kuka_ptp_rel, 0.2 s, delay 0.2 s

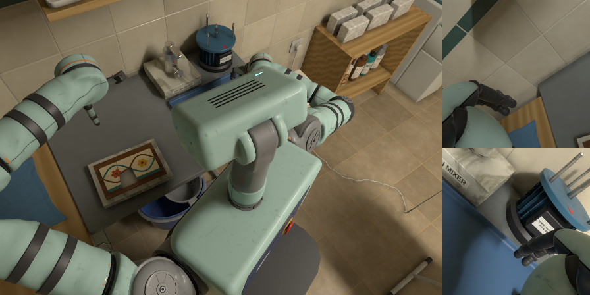R joints -17 60 15 112 62 -74 58, 358 -529 74, 2 0 -100, 90 -43 1, 77, tips 13 -5 105, 18 84 106, 3 84 106. L joints 122 53 -83 110 117 -98 114, 438 42 399, 0 0 -100, -100 0 0, 81, tips 13 10 103, 18 -89 104, 3 -90 105. Torso joints 339. Base. Camera -90 246 1016, 29 -45 -84, -80 -60 5

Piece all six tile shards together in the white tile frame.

R: PTP_REL {A1 0.42, A2 -1.27, A3 -0.16, A4 -4.36, A5 0.01, A6 3.36, A7 -5.31}
L: PTP_REL {A1 -0.16, A2 0.02, A3 -0.04, A4 0.14, A5 -0.19, A6 0.11, A7 0.06}
SET_torso({t1 1.1})
